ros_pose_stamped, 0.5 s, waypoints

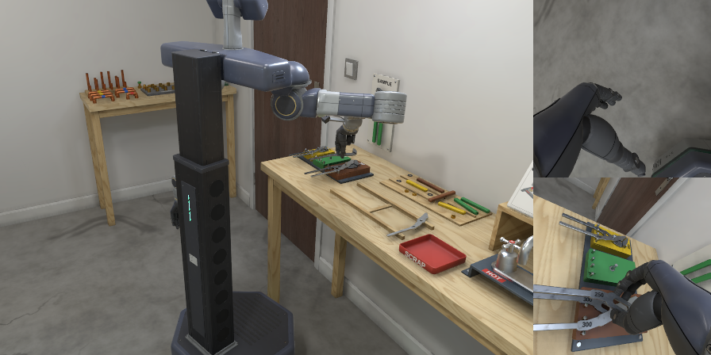R 442 -152 948, 0 0 -100, 65 76 0, 18, tips 15 30 124, 24 63 125, 6 63 125, -10 42 56, -22 42 51. L 108 468 496, -9 -47 -88, -15 -87 48, 96, tips 15 12 123, 21 -106 124, 4 -106 125, -13 -107 122, -28 -104 102. Base. Camera -947 -1185 1612, 63 66 -41, 72 -69 0
right_pose: {position: {x: 0.4423, y: -0.1519, z: 0.9481}, orientation: {x: -0.345, y: -0.939, z: 0.000, w: 0.000}}
right_gripper: {position: 0.0177}
right_thumb: {thumb_x: 0.0150, thumb_y: 0.0304, thumb_z: 0.1241}
right_index: {index_x: 0.0239, index_y: 0.0630, index_z: 0.1254}
right_middle: {middle_x: 0.0064, middle_y: 0.0633, middle_z: 0.1249}
right_ring: {ring_x: -0.0099, ring_y: 0.0419, ring_z: 0.0561}
right_little: {little_x: -0.0219, little_y: 0.0419, little_z: 0.0505}
left_pose: {position: {x: 0.1075, y: 0.4681, z: 0.4958}, orientation: {x: 0.966, y: -0.082, z: -0.026, w: 0.245}}
left_gripper: {position: 0.0960}
left_thumb: {thumb_x: 0.0151, thumb_y: 0.0120, thumb_z: 0.1231}
left_index: {index_x: 0.0211, index_y: -0.1057, index_z: 0.1242}
left_middle: {middle_x: 0.0040, middle_y: -0.1062, middle_z: 0.1253}
left_ring: {ring_x: -0.0125, ring_y: -0.1069, ring_z: 0.1215}
left_little: {little_x: -0.0281, little_y: -0.1044, little_z: 0.1022}
base: {forward: 0.0000, left: 0.0000, turn_left: 0.000}

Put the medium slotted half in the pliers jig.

right_pose: {position: {x: 0.4763, y: -0.0573, z: 0.9317}, orientation: {x: -0.349, y: -0.937, z: -0.004, w: -0.002}}
right_gripper: {position: 0.0029}
right_thumb: {thumb_x: 0.0169, thumb_y: 0.0464, thumb_z: 0.1194}
right_index: {index_x: 0.0229, index_y: 0.0558, index_z: 0.1232}
right_middle: {middle_x: 0.0055, middle_y: 0.0565, middle_z: 0.1227}
right_ring: {ring_x: -0.0104, ring_y: 0.0414, ring_z: 0.0569}
right_little: {little_x: -0.0212, little_y: 0.0411, little_z: 0.0508}
left_pose: {position: {x: 0.1075, y: 0.4683, z: 0.4955}, orientation: {x: 0.965, y: -0.082, z: -0.026, w: 0.246}}
base: {forward: -0.0003, left: -0.0001, turn_left: 0.000}
